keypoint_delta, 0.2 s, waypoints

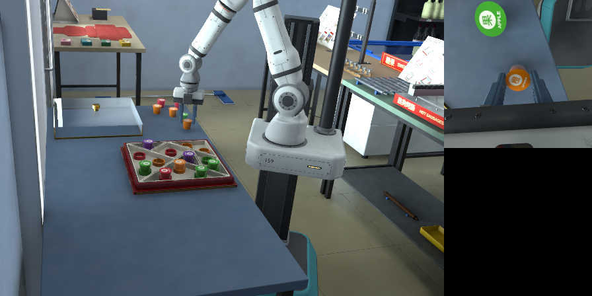R -75 656 1725, 1 100 0, 100 -1 -7, 37. Base. Camera 1478, 4 40 91, 100 -9 0

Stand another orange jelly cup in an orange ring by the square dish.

R497482484506500501494500501 B500500500
